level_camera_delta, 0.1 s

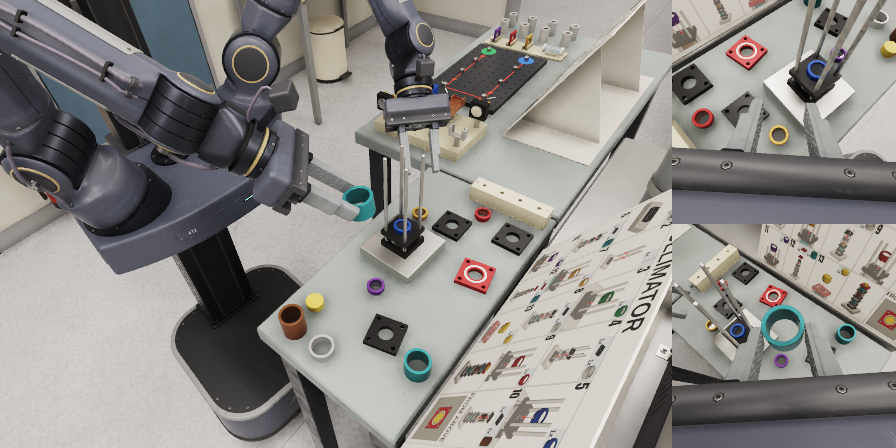R -23 395 426, 76 65 1, 2 0 -100, 39. L 103 510 618, 2 65 -76, -100 0 -3, 38. Base. Camera 630, -7 72 69, 100 9 0

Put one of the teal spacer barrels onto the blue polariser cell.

R488481541500500497498 L500500500 B500500500
